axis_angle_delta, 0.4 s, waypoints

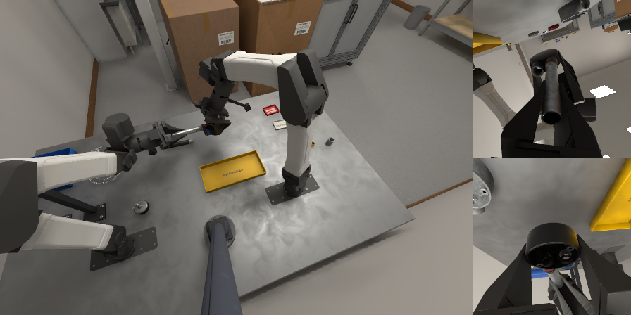R 364 -98 97, -11 51 -85, -98 -19 1, 64. L 356 31 117, 19 -96 -19, 86 7 50, 19. Camera -96 -22 630, 48 -17 -86, -33 -94 0

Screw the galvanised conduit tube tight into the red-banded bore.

right position: 0.0 0.0 0.0; rotation: -0.12 -0.26 0.96 0.1; gripper: 5.4
left position: 0.1 0.0 0.3; rotation: 0.19 -0.96 -0.19 48.9; gripper: 0.9
